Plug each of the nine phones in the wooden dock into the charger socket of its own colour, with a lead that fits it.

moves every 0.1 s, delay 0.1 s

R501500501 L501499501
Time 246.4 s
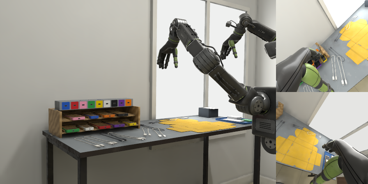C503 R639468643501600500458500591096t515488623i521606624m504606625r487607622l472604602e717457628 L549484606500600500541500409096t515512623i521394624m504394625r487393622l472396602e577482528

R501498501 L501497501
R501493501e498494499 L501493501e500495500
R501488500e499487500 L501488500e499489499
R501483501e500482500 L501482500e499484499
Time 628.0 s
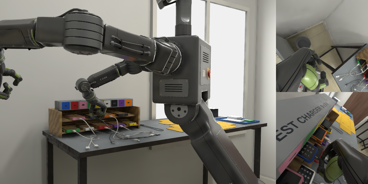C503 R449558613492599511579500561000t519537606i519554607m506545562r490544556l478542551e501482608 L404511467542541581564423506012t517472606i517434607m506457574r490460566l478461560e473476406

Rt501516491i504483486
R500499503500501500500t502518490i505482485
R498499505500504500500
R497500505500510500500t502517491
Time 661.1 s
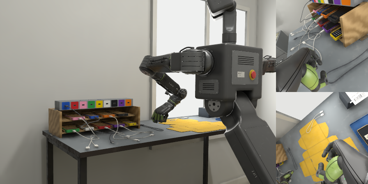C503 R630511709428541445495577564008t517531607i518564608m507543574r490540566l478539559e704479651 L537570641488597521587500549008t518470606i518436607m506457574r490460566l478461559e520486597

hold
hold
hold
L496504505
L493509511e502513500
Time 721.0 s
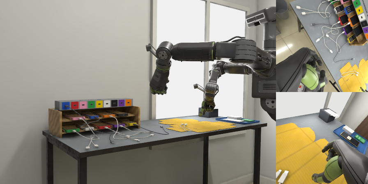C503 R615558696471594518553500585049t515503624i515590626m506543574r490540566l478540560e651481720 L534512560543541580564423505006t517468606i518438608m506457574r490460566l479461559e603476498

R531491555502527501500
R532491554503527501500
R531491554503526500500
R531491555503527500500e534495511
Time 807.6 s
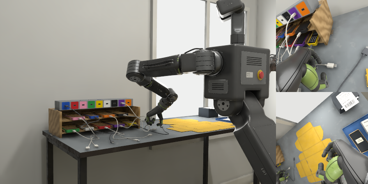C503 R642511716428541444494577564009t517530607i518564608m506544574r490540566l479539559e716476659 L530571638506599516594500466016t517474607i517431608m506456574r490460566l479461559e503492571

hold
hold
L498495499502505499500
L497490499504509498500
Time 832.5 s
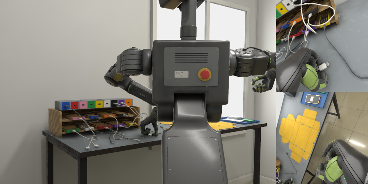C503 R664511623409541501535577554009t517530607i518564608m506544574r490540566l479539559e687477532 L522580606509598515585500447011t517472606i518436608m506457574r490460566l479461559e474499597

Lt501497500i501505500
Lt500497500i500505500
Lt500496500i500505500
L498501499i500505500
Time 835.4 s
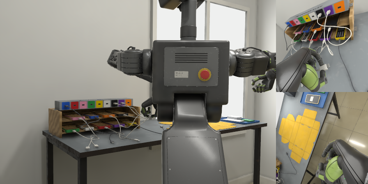C503 R664512623409541501535577554009t517530607i518564608m506544574r490540566l479539559e687478532 L521552607504598517597500476004t517467606i520441609m507455563r490457556l478458551e478474599

L482475538501471501500t502485491i502517488e502478495
L481479541500471501500
L481483542500470501500t502487493i502515490
L480489543501470502500t502485491i502517488
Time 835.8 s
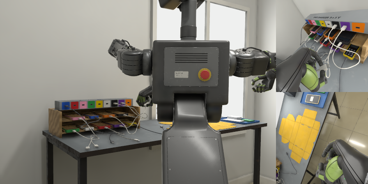C503 R664511623409541501535577554009t517530607i518564608m506544574r490540566l479539559e687478532 L513540625494598516596502527004t517467607i520441609m507455563r490457556l478458551e479464597

L479495543501475502500t503482489i503520486
L477500541501483501500t503479487i503522484
L477503535501490500500t504477485i505524481
L480504527t504475483i506525479
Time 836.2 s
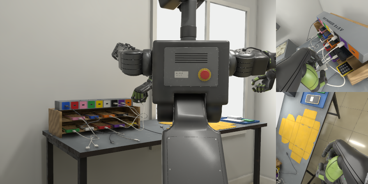C503 R664511623409541501535577554009t517530607i518564608m506544574r490540566l479539559e687478532 L504538644487598513582503557004t517467607i519441609m507455563r490457556l478458551e485470600

L484503520501500501500
L488503515
L492502510t503476484i506524481
Lt502480487i505521485m500499499r499500499l500499499
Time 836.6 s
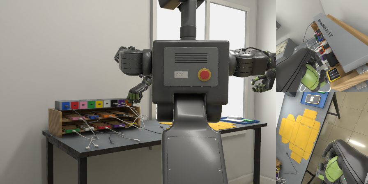C503 R664511623409541501535577554009t517530607i518564608m506544574r490540566l479539559e687478532 L498540652486598513581504558004t518467607i518441609m507455563r490457556l478458551e487473601

Lt501484490i504517488m500499498r499499498
Lt500488493i503514491
Lr500500499
Lm500500501r500500501
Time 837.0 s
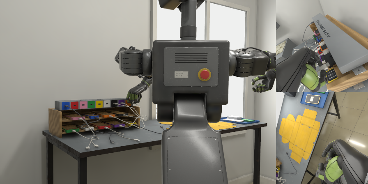C503 R664511623409541501535577554009t517530607i518564608m506544574r490540566l479539559e687478532 L498540653486598513581504558005t518467607i518441609m507454561r490456555l478457550e487473601

hold
hold
L496499502499500499500
L492500505498501498500
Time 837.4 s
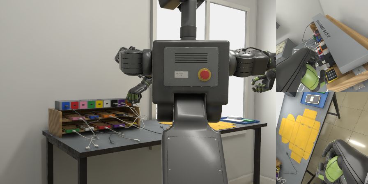C503 R664511623409541501535577554009t517530607i518564608m506544574r490540566l479539559e687478532 L498540654486598513581504558005t518467607i519441609m507454562r490456555l478457550e487473601

L492500506498501498500
L493500504498501498500
hold
L498499500
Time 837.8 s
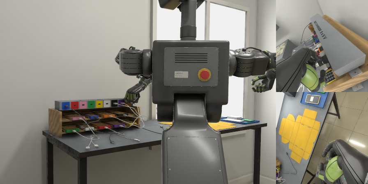C503 R664511623409541501535577554009t517530607i518564608m506544574r490540566l479539559e687478532 L495541656489599510582503557005t518467607i519441609m507454562r490456555l478457550e488475601

hold
hold
L498499501
L496499503
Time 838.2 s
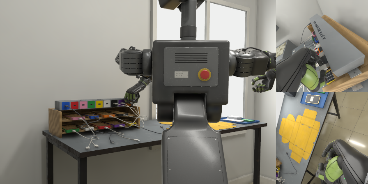C503 R664511623409541501535577554009t517530607i518564608m506544574r490540566l479539559e687478532 L495541656489599510582503557005t518467607i519441609m507454562r490456555l478457550e488475601

L496499502499499502500
L498499501
L497499502500499500500t502486492i503516489m500501501r500501500l500501501
L496499503501498499500t503483490i504519487
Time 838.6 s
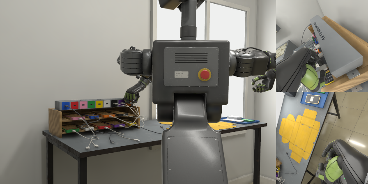C503 R664511623409541501535577554009t517530607i518564608m506544574r490540566l479539559e687478532 L494541657488599509582505557005t517467607i519441609m507454562r490456555l478457550e490476602

L497498502502499499500t503481488i504521485
Lt504478486i506523482
L497499501t503476484i506525480l501500500
Lt503475483i506525479
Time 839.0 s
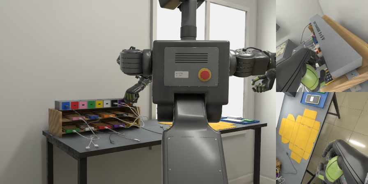C503 R664511623409541501535577554009t517530607i518564608m506544574r490540566l479539559e687478532 L494541658489599510581503558004t518467607i518441609m507455563r490457556l478458551e490476602

L497498501500499500500
L497498502500497500500
L496499504500496501500
L496499505499495501500
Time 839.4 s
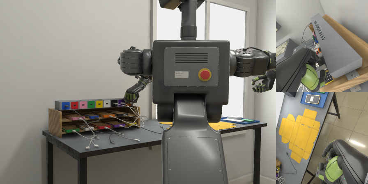C503 R664511623409541501535577554009t517530607i518564608m506544574r490540566l479539559e687478532 L494541658488599509579504561004t517467607i518441609m507455563r490457556l478458551e492478602

L495499506500494501500
L495499505500494501500
L496498504500494501500
hold
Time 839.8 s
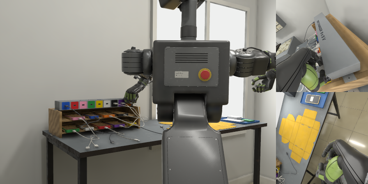C503 R664511623409541501535577554009t517530607i518564608m506544574r490540566l479539559e687478532 L493541660486599507574506567003t516466606i518441609m507455563r490457556l478458551e497481603

L496497502
hold
hold
L495497502500507501500
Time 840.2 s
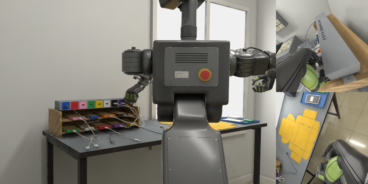C503 R664511623409541501535577554009t517530607i518564608m506544574r490540566l479539559e687478532 L493541660486599506573507568003t516466606i518441609m507455563r490457556l478458551e499483603

L494497502500512501500
L494497502500509501500
L494496503500503502500
hold
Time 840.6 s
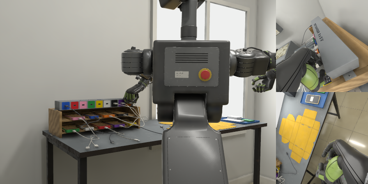C503 R664511623409541501535577554009t517530607i518564608m506544574r490540566l479539559e687478532 L493541659485599506581509559003t517466606i518441609m507455563r490457556l478458551e495480602

L495497504500500501500
L495497504498500504500
L495497504497500506500t505477485
L495497503502500499500
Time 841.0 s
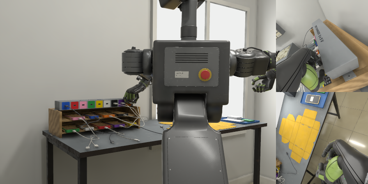C503 R664511623409541501535577554009t517530607i518564608m506544574r490540566l479539559e687478532 L492541660480598503580515558002t516465605i518441609m507455563r490457556l478458551e499482603

L494497502508500489500
L494497502506500492500
L495497503500500502500
L496497503498500505500
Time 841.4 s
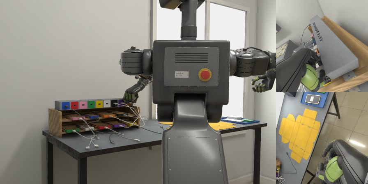C503 R664511622409541501535576554009t517530607i518564608m506544574r490540566l479539559e687478532 L492541660485599507581508558003t516466606i518441608m507455563r490457556l478458551e495480603

hold
hold
hold
L494497503500504500500
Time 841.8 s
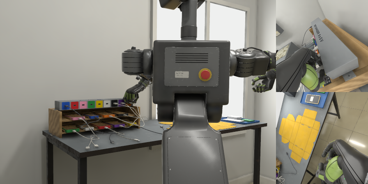C503 R664511623409541501535577554009t517530607i518564608m506544574r490540566l479539559e687478533 L492541660483598506581510558003t517466606i518441608m507455563r490457556l478458551e497481603

L494497503499508500500t506475483i507527477
L493497504499506501500
L493496505499502502500
L493497507501500500500t505474482i507527478
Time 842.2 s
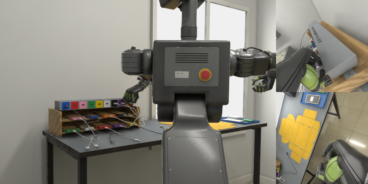C503 R664511622409541501535577554009t517530607i518564608m506544574r490540566l479539559e687478532 L492541660483598504585513551002t517465606i518441608m507455563r490457556l478458551e495479602

L492497507503499497500
L492497507502499498500
L494497507501499500500
L495497505500499501500
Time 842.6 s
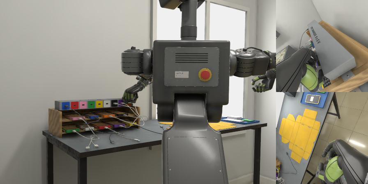C503 R664511623409541501535577554009t517530607i518564608m506544574r490540566l479539559e687478533 L491541661484599505585511552001t514464605i518441608m507455563r490457556l478458551e495480602

hold
hold
hold
L496497502t508476483i507527479
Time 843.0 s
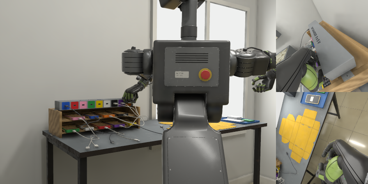C503 R664511622409541501535577554009t517530607i518564608m506544574r490540566l479539559e687478533 L491541661484599504584511553001t513464605i518441608m507455563r490457556l478458551e497481603

L498497500t507477484i506526480
L499497499
L499497499t505482489i504521486
L499497499501501500500t502493497i502508496
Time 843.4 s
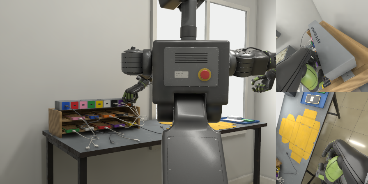C503 R664511623409541501535577554009t517530607i518564608m506544574r490540566l479539559e687478533 L491541660484599505584511553001t514464605i518441608m507455563r490457556l478458551e495480602

L499497499t500501500i500499500
Lt500503500i499497500
Lt500505499i499496499
Lt501507501i498495498m500501505r500502504l500501504
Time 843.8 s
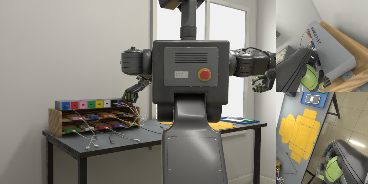C503 R664511623409541501535577554009t517530607i518564608m506544574r490540566l479539559e687478532 L491541661483598506584511552005t514467605i518438609m507455563r490457556l478458551e494479602

Lt503505501i499495499m500502507r500501504l500501503
Lm500502507r500502507l501502505
Lt502500500i500500501m500500506l500500503
L500499496i500502500r500500504l500499503
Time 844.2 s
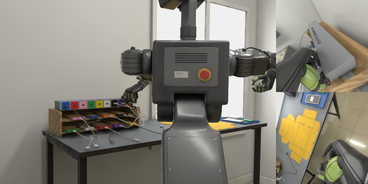C503 R664511623409541501535577554009t517530607i518564608m506544574r490540566l479539559e687478532 L491540661484598506585511552013t517472606i517433608m507457570r490459562l478460555e494479602

L503499493m499499503r500500502l500500502
L507500487r500500502
L510500482m500500501
L507499487r500500501l501500501
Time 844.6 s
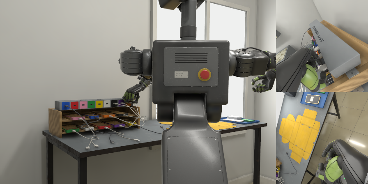C503 R664511623409541501535577554009t517530607i518564608m506544574r490540566l479539559e687478532 L495541656483598506585511552012t517472606i517434608m506457574r490460565l478460558e491476602

L502499495
hold
Lt501496500i501505500l500501501
hold
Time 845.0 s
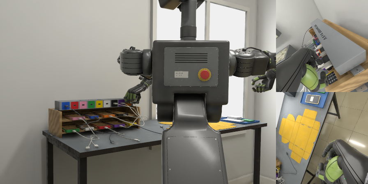C503 R664511623409541501535577554009t517530607i518564608m506544574r490540566l479539559e687478532 L495541655484598506584511552011t517472606i517434608m506457574r490459566l479460558e491476602

Lt500496500
Lt500499500i500501500
Lt500496498i501506497m500500499r500500499l501500499
Lt500499500i500501500m499500500r500500501l501500500
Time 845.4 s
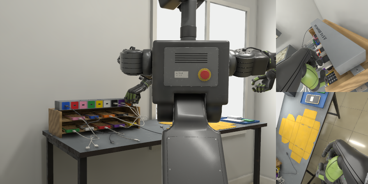C503 R664511623409541501535577554009t517530607i518564608m506544574r490540566l479539559e687478532 L495541655484598506584511552005t518468606i518439608m506457574r490460566l478461559e491476602

Lt501494497i501507497m500500499r500500499l500500499
Lt500501501i499497501m500500501r500500501l500500501
Li499497501
hold
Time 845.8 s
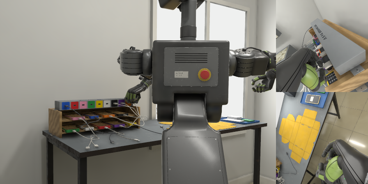C503 R664511623409541501535577554009t517530607i518564608m506544574r490540566l479539559e687478532 L495541655484598506584511552000t518464605i519442606m506457574r490460566l479461559e491476602

hold
L499500498506499501500
L499501498513499503500
L499501498515499504500e493490498
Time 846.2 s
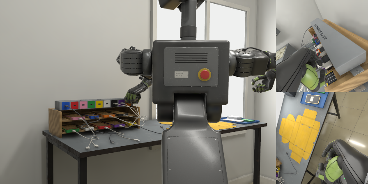C503 R664511623409541501535577554009t517530607i518564608m506544574r490540566l479539559e687478532 L495541655482598512584509554003t518466606i518439607m506457574r490460566l479461560e489475601

L499501498515499504500
L499501499515499504500
L499502499514499503500
L499500499508499502500
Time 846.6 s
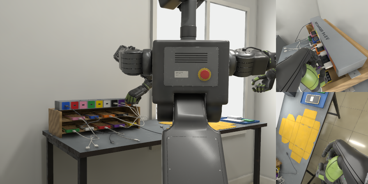C503 R664511623409541501535577554009t517530607i518564608m506544574r490540566l479539559e687478532 L495542655475591533583502556003t518466606i518439607m506457574r490460566l479461560e486471600

hold
hold
Lt500496500i501505500
hold
hold
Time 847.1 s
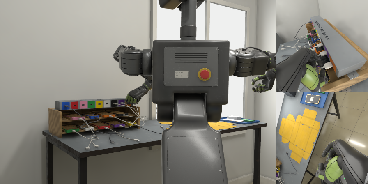C503 R664511623409541501535577554009t517530607i518564608m506544574r490540566l479539559e687478532 L495542656474589537582500557000t518465606i519442608m506457574r490460566l479461560e485471600

Lt500498500i500505500
hold
Li500505500
L499500499t500498500i501505499
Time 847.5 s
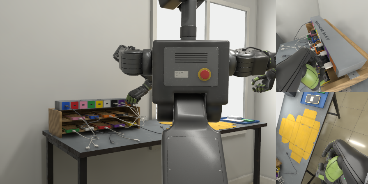C503 R664511623409541501535577554009t517530607i518564608m506544574r490540566l479539559e687478532 L495542656474589537582500557000t518462606i519446608m506457574r490460566l479461560e485471600

Lt500496500i501505499
Li500500499
Lt500498499i500503498
Lt500494496i501507495m500500498r500500498l500500498
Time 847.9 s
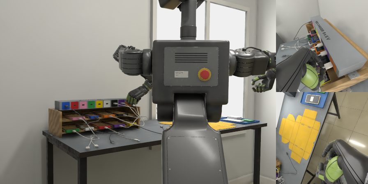C503 R664511623409541501535577554009t517530607i518564608m506544574r490540566l479539559e687478532 L495542655474589537582500557000t518462607i519447609m506457574r490460566l479461560e485471600

Lt501491494i502512493m500500497r500500497l501500497
L498499499501500500500t501489494i502512493m500500497
L498498502i502511493m500500497r500500497l501499497
L497497505m500500497r500500497
